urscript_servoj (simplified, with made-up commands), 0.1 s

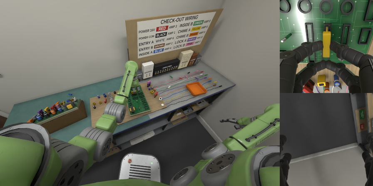R joints 56 -15 85 45 66 -154 -2, 318 -542 126, 0 0 -100, 98 20 0, 126, tips 18 -74 147, 18 74 147, -18 74 147, -18 -74 147. L joints -10 29 29 54 60 -141 -91, 622 87 93, 3 -8 -100, 92 38 0, 6, tips 18 11 145, 18 -11 145, -18 -5 143, -18 5 143. Torso joints 741. Base. Camera 109 6 721, 61 5 -79, 9 -100 0
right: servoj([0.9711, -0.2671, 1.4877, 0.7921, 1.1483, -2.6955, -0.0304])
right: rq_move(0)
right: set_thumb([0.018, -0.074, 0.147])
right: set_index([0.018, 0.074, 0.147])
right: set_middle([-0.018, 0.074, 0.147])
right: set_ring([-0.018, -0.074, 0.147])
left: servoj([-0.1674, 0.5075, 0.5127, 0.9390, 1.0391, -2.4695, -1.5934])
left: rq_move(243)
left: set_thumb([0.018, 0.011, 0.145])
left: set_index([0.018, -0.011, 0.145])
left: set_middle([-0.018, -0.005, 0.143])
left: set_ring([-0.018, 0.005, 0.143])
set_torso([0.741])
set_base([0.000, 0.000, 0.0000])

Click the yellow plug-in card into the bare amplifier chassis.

left: servoj([-0.1656, 0.5075, 0.5072, 0.9465, 1.0310, -2.4567, -1.6048])
left: rq_move(255)
left: set_thumb([0.018, -0.017, 0.128])
left: set_index([0.018, 0.029, 0.117])
left: set_middle([-0.018, 0.027, 0.119])
left: set_ring([-0.018, -0.028, 0.119])
set_base([0.000, 0.000, 0.0001])
